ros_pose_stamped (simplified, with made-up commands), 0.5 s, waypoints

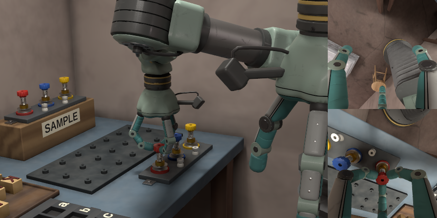R 216 -517 60, 0 0 -100, 94 34 0, 21, tips 0 -19 131, 17 9 132, -16 9 131. L 444 86 258, 0 0 -100, 0 -100 0, 142, tips 0 82 147, 71 -41 147, -71 -41 147. Base. Camera 826 362 468, -56 -78 -28, -81 59 -2
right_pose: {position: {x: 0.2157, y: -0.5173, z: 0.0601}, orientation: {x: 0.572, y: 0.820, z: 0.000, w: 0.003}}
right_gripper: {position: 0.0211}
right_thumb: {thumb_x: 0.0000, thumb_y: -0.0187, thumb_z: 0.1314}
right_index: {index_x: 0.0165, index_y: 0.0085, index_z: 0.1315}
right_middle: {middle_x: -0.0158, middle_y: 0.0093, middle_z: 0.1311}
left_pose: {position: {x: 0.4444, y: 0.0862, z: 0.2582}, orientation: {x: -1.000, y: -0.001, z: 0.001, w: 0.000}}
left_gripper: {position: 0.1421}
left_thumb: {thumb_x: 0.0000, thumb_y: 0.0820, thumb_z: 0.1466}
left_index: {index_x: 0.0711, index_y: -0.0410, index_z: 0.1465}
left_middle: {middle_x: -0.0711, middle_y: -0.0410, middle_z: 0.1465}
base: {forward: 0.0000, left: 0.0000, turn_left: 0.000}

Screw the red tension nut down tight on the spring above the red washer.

right_pose: {position: {x: 0.2156, y: -0.5166, z: 0.0604}, orientation: {x: 0.938, y: 0.347, z: -0.004, w: 0.002}}
right_gripper: {position: 0.0065}
right_thumb: {thumb_x: 0.0000, thumb_y: -0.0049, thumb_z: 0.1224}
right_index: {index_x: -0.0034, index_y: -0.0016, index_z: 0.1165}
right_middle: {middle_x: 0.0022, middle_y: -0.0019, middle_z: 0.1170}
left_pose: {position: {x: 0.4442, y: 0.0864, z: 0.2585}, orientation: {x: -1.000, y: -0.001, z: 0.001, w: -0.001}}
base: {forward: 0.0001, left: 0.0001, turn_left: 0.000}
